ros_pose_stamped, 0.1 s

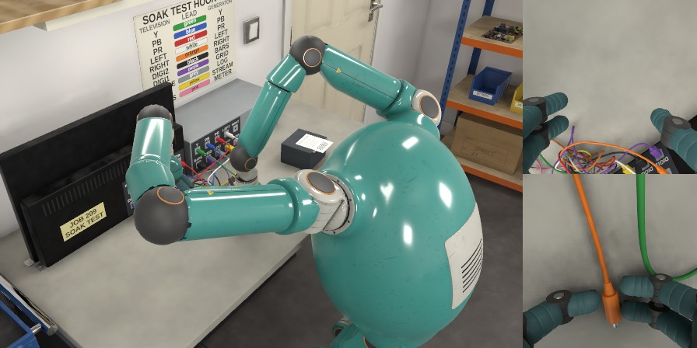R 335 86 850, -4 -11 -99, -15 -98 11, 15, tips 0 -17 129, 12 16 131, -12 16 131. L 393 331 1039, 5 -5 -100, 74 67 0, 75, tips 0 46 146, 12 -46 147, -12 -46 147. Base. Camera -369 912 1785, 52 -63 -57, -77 -64 1
right_pose: {position: {x: 0.3352, y: 0.0857, z: 0.8505}, orientation: {x: 0.996, y: -0.074, z: -0.014, w: 0.055}}
right_gripper: {position: 0.0153}
right_thumb: {thumb_x: 0.0000, thumb_y: -0.0165, thumb_z: 0.1288}
right_index: {index_x: 0.0115, index_y: 0.0159, index_z: 0.1307}
right_middle: {middle_x: -0.0115, middle_y: 0.0159, middle_z: 0.1309}
left_pose: {position: {x: 0.3934, y: 0.3305, z: 1.0385}, orientation: {x: 0.406, y: 0.913, z: -0.013, w: 0.031}}
left_gripper: {position: 0.0749}
left_thumb: {thumb_x: 0.0000, thumb_y: 0.0462, thumb_z: 0.1456}
left_index: {index_x: 0.0115, index_y: -0.0458, index_z: 0.1468}
left_middle: {middle_x: -0.0115, middle_y: -0.0458, middle_z: 0.1467}
base: {forward: 0.0000, left: 0.0000, turn_left: 0.000}

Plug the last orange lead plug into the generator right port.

right_pose: {position: {x: 0.3343, y: 0.0853, z: 0.8485}, orientation: {x: 0.998, y: -0.019, z: -0.010, w: 0.060}}
right_thumb: {thumb_x: 0.0000, thumb_y: -0.0156, thumb_z: 0.1304}
right_index: {index_x: 0.0115, index_y: 0.0135, index_z: 0.1306}
right_middle: {middle_x: -0.0115, middle_y: 0.0135, middle_z: 0.1310}
left_pose: {position: {x: 0.3935, y: 0.3305, z: 1.0386}, orientation: {x: 0.406, y: 0.913, z: -0.013, w: 0.031}}
left_gripper: {position: 0.0747}
left_thumb: {thumb_x: 0.0000, thumb_y: 0.0470, thumb_z: 0.1451}
left_index: {index_x: 0.0115, index_y: -0.0457, index_z: 0.1469}
left_middle: {middle_x: -0.0115, middle_y: -0.0457, middle_z: 0.1467}
base: {forward: 0.0000, left: -0.0001, turn_left: 0.000}
